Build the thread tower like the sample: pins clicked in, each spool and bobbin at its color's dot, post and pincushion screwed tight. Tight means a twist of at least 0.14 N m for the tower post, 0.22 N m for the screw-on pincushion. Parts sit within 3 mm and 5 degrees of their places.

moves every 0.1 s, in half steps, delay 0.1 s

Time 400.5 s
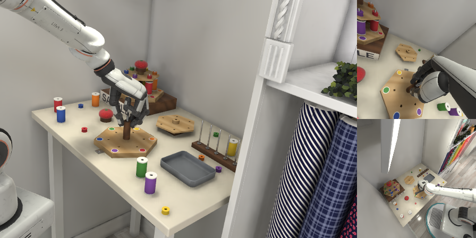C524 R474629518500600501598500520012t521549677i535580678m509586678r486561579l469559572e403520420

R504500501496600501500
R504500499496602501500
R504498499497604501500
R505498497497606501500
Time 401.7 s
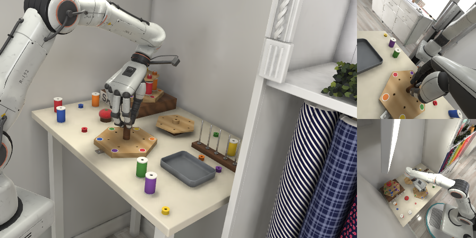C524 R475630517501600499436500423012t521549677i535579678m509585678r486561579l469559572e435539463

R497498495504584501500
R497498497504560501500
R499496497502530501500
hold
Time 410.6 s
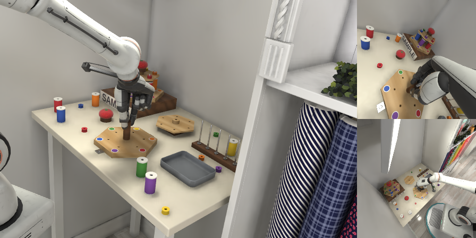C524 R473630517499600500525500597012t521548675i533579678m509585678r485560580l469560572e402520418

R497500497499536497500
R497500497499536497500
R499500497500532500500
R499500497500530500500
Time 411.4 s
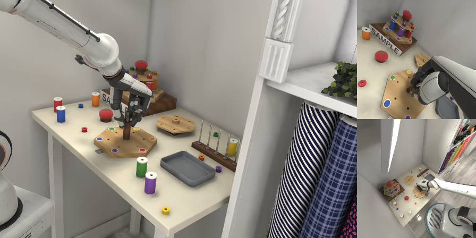C524 R473630518500600501567500574012t521549675i533579678m509585678r485560580l469560572e399520414

R497500497497534501500
R499500497497542501500m499483493r500501499
R498500499498546499500
R499500497498546499500
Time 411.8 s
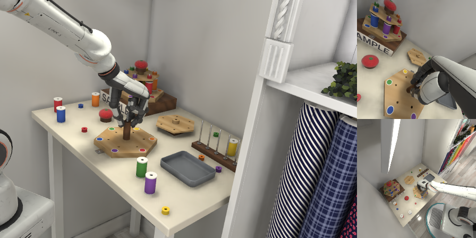C524 R473630518499600501587500549012t520549675i534579678m508586678r486561580l469560572e401520416

R499500497498552499500
R501500498497570501500
R501500498497588501500
R501498498496598501500
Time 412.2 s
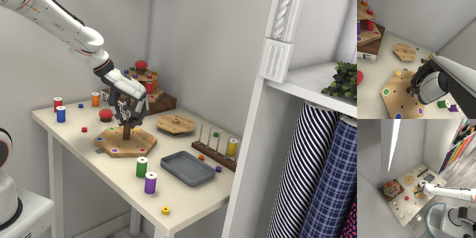C524 R474630518500600502599500513012t521549675i534579678m508585678r486561579l469560572e404520422

R501498496496602501500
R501498496497604503500
R501498496499604504500
R501496496499608502500
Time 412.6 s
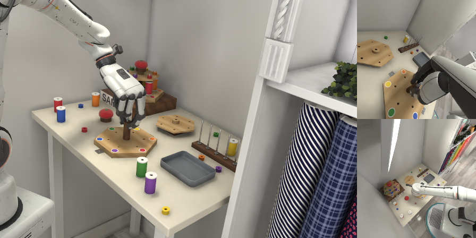C524 R474630518501600501574500433012t522548676i534579678m508585678r486561579l469560572e414526448

R501496496497608501500
R500496494499604504500
R500496494501604503500
R499496496501604503500
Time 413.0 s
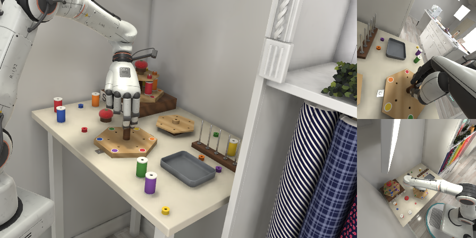C524 R475630517501600500502500400012t522548676i534579678m508584678r486561579l469560572e425535462

R497496495501606503500
R497496495501608503500
R497496495501604503500
R497496497504590501500
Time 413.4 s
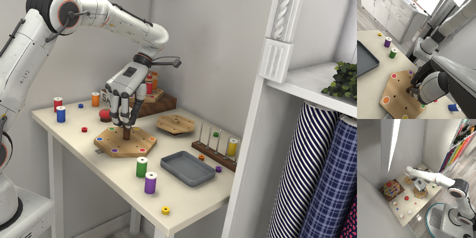C524 R475630517501600499436500423012t522548676i534579678m508584678r486561579l469560572e434539463

R495496496504572499500
R497496497504542501500
R498496499502516501500
hold
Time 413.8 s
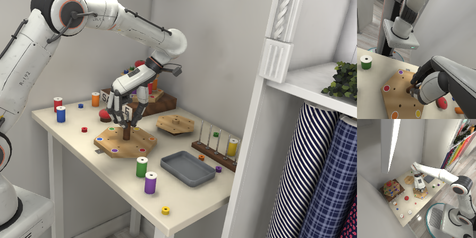C524 R474630516500600499405500468012t522548676i534579678m508584678r486561579l469560572e438537458

hold
Rt501522493i498489496m500487494
Rt500509498i499495499m500494498
R498496499503494499500t500499500i500501500m499500500
R498496499503486499500m500501500
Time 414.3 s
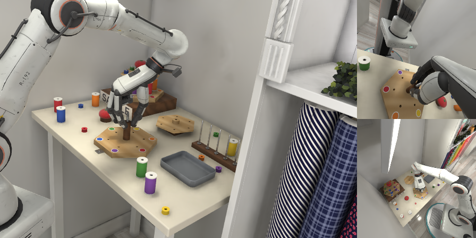C524 R474630516500600500405500469014t522547676i534579678m509585678r486561579l469560572e437537457

R498498499500466500500t500499499i499502499m500502499
R501500498498442499500t500499499i499502499m500502499
R500500500498420499500t499496500i500504500m500504500r500500501l500500501
R500498500498402499500t499492500i500512500m500507500r500499502l500499502
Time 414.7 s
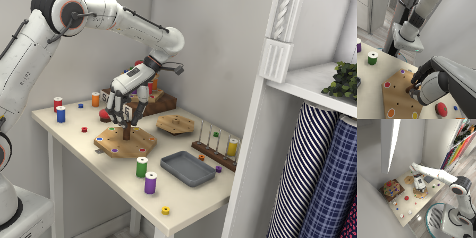C524 R475630517500600501415500447018t522545676i533583677m508587678r486561579l469560572e437538460

R500500500499394497500t499494501r500497508l501497507
R500500500499392497500t500498501i500507500m501503500r500498505l501498505
R499498502497392497500i500501500r500496506l501498507
R499498502497392497500r500497505l501499506
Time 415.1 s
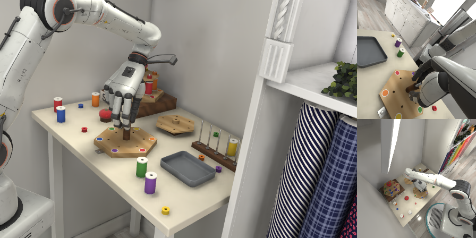C524 R475630517499600501483501401034t521539677i534594678m509594678r486558586l469557578e425535462

R498498499499392497500l501498504
R498498499499394497500r500500503l500500502
R498496499499394497500r500501502l500500501
R496498499499394497500
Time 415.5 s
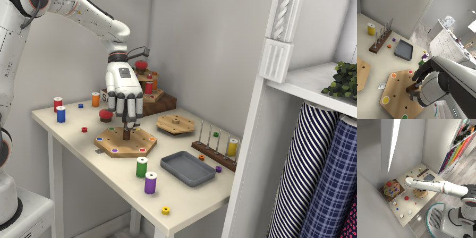C524 R474630518499600501550501414033t521539677i534594677m509594678r486555591l470555583e417528453

R494498498499396497500r500501502
R494498498501396498500
R494498498501394498500r500501501
R495498496501400496500
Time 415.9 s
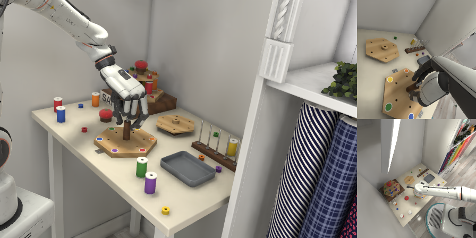C524 R474630518499600499599501484033t521539677i534594677m509594678r486557594l469555584e406521428

R497498497503416497500
R497496497503434499500
R497498497503444499500
R497498497501448498500
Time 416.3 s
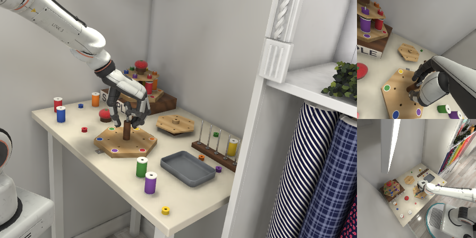C524 R473630518499600499591501541033t521539677i533594677m509594678r486557594l469555584e401520416

R499498496501454498500
R501498496503464499500
R503498499503468499500
R501500498501468498500
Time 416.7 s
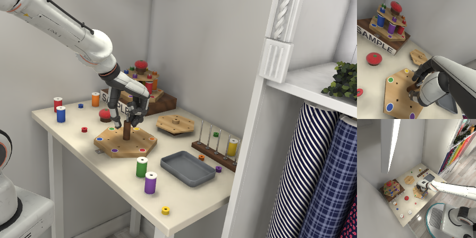C524 R473630517499600500576501565033t521539677i533594677m509594678r486557594l469555584e399520414

R501500496500468500500
R501500496500468500500
R501500498500468500500
R499500497500468500500
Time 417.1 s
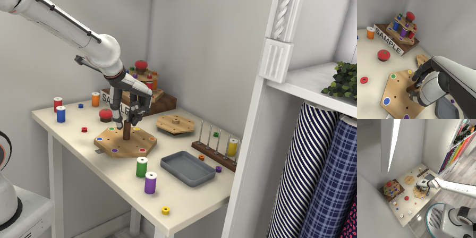C524 R473630517500600499558500581033t521539677i533594677m509594678r486557594l469555584e399520415

R499500497500468500500
R501500498500468500500
R501500498500466500500
R501500498501466503500
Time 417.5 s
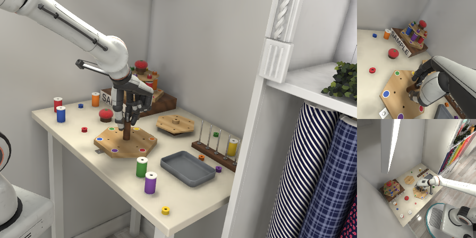C524 R473630517501600499533501594033t521539677i533594677m509594678r486557594l469555584e402520418

R501498498501464503500
R501500498500454500500
R501498498500444500500
R501500496499438502500
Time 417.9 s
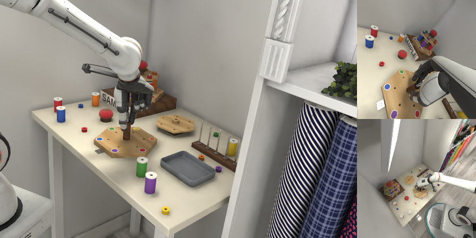C524 R473630517501600500502500600033t521539677i533594677m509594678r486557594l469555584e408520423

R501500496499428502500
R501500498497416501500
R501502498497406501500
R503502497497398501500
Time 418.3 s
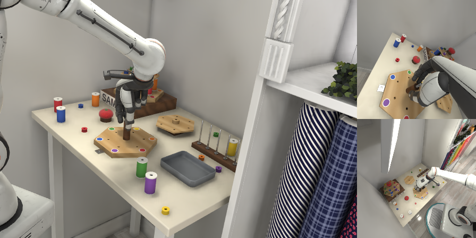C524 R473629517501600501455500589033t521539677i533594677m509594678r486557594l469555584e417522430

R506502496497406503500
R503500497495422503500
R501500498496448501500
R501500498496478501500
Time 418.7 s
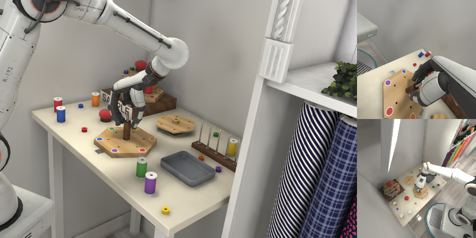C524 R474630517501600502407500536033t521539677i533594677m509594678r486557594l469555584e433530445

hold
R499500497497500501500
hold
R499500497
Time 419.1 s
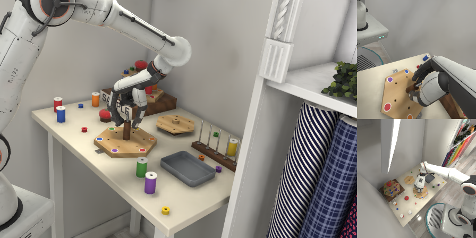C524 R474630516500600500405500530033t521539677i533594677m509594678r486557594l469555584e434530446

Rt500505500i500497501m500495500
hold
Rt500505500i500496500m500495500
Rt500504500i500494500m500495500
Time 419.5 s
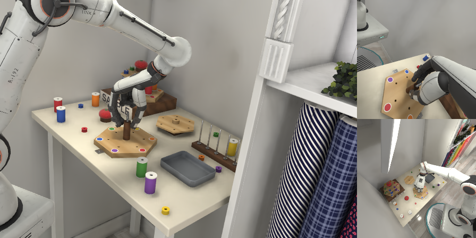C524 R474630516500600500405500530024t522544677i534590678m509589678r486557594l469555584e434530446

Rt500504500i500494500m500495500
Rt500499500i500494500m500495500
Ri500494500m500499500
Ri500494500
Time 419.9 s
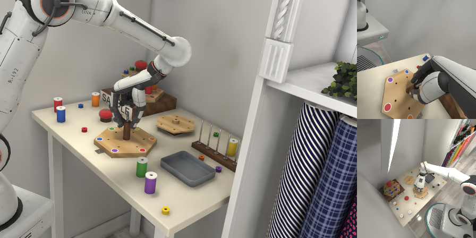C524 R474630516500600500405500530019t521544677i534583678m509585679r486557594l469555584e434530446

Ri500494499
Rt500502499i500498499m500498499
Rt501512497i499495498m499494498r500500498l501500499
Rt502521494i498491496m499490495r500500496l501501496
Rt502521494i498489496m499489495r500500496
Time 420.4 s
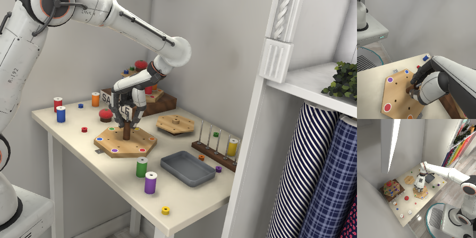C524 R474630516500600500405500530015t522546676i534579678m509584678r486557593l470556583e434530446

Rr500500496l501501496
R498496499500508500500r500500496l501501497
R498496499500520500500i497491497r500500496l501501497
R498498499501544498500t501520494r500501496l500501497
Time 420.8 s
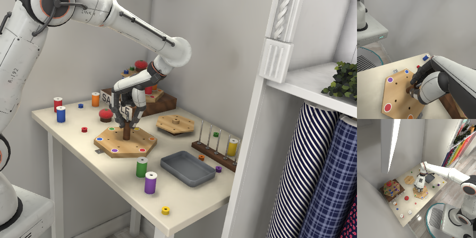C524 R474630516500600500406500535013t522547676i534578677m509584678r486557587l470557578e433530445

R496498499501578498500t501521493i497490496m500489495r500501496l500501497
R496498499503598499500t502524492i497488496m500488495r499501496l500501497
R496498499503604499500t503527491i497487495m499486494r499501497l500501497
R496498499503598499500t503528490r499501497
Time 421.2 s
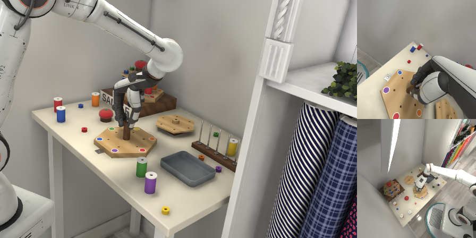C524 R473630517499600499441501581013t521547676i533578678m509584678r486558582l470559574e420523433

R497500497503586497500r500502498
R497500497503576497500l500500499
R499500497501564496500
R499500497501550496500m500485493r499502499
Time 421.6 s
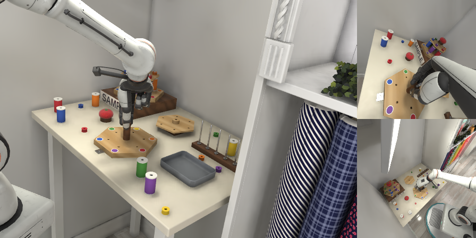C524 R473630517499600500495500600012t521548676i533577678m508584678r486560580l469559573e409520424

R499500497499540496500
R499500497499538497500
R499500497501538498500
R497500497501536498500
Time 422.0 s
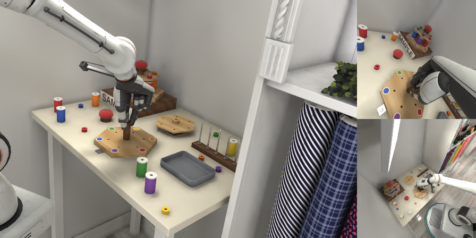C524 R473630518499600500533500594012t521548676i534578678m509584678r485561579l469559572e401520417

R499500497499532497500
R499500497498530499500
R497500497498530499500
R497500497498530499500
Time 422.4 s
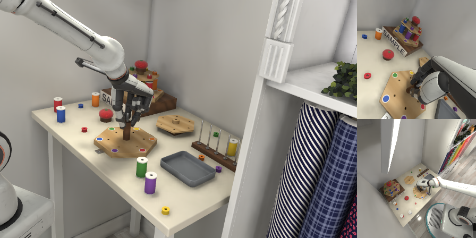C524 R473630518499600501556500583012t521548676i534578678m509585678r485561579l469559572e399520415

R497500497498530499500
R497500497498530499500
R497500497498530499500
R497500497497536501500
